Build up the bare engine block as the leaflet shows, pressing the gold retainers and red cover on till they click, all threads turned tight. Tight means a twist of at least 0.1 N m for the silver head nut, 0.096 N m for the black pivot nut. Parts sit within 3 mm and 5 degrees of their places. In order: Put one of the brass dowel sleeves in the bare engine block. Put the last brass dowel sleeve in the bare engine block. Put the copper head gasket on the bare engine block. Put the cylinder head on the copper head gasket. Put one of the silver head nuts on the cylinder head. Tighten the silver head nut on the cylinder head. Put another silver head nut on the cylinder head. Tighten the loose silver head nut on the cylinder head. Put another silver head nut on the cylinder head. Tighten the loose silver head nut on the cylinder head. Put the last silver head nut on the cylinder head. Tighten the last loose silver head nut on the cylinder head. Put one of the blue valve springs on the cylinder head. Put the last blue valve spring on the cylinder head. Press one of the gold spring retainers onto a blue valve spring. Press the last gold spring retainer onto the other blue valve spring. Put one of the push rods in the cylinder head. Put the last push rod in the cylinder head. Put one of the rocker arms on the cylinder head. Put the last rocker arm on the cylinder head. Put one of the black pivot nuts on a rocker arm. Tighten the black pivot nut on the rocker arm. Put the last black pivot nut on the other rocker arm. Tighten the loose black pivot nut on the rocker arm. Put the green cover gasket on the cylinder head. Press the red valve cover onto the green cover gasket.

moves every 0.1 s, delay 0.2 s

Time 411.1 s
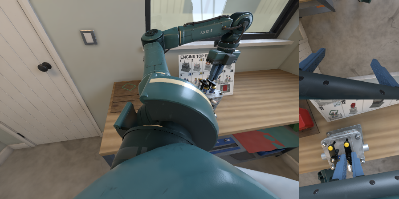C540 R578561360500600501600501497013e505523360 L386560239500600500479500402110e412511170 E423540

R499502500500548501510e498496499
R499502500500533501508e497489497
R500501500500515500500
R500499500500505500500
hold
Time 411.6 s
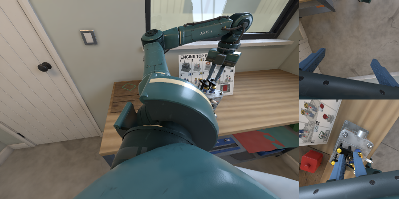C540 R578562360499600501568502427021e504521360 L386560239500600500479500402110e412511170 E423540

hold
hold
hold
R500500500500476499500
R500500500500453499500
R500500500500446500500
